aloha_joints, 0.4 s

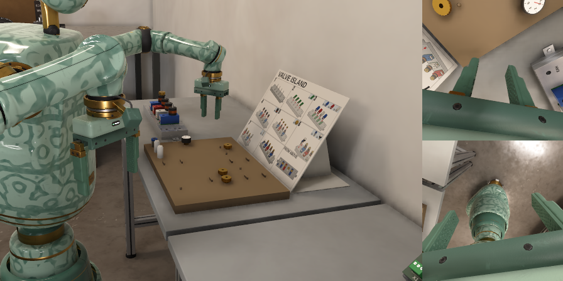R joints 142 85 -111 138 -117 127 -141, 311 -340 182, 0 0 -100, -50 -86 0, 110. L joints 116 72 -109 106 126 -103 -49, 454 398 90, 0 1 -100, -91 41 1, 41. Torso joints 290. Base. Camera 531 -1057 520, -5 94 -34, 100 6 3
[2.018, 1.255, -1.905, 1.852, 2.200, -1.805, -0.848, 0.37, 2.476, 1.492, -1.936, 2.411, -2.041, 2.221, -2.461, 1.00, 0.290, 0.000, 0.000, 0.000]

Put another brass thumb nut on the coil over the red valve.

[1.913, 0.963, -1.877, 1.702, 2.162, -1.678, -0.760, 0.37, 2.476, 1.493, -1.936, 2.412, -2.040, 2.220, -2.460, 1.00, 0.290, 0.000, 0.000, 0.000]
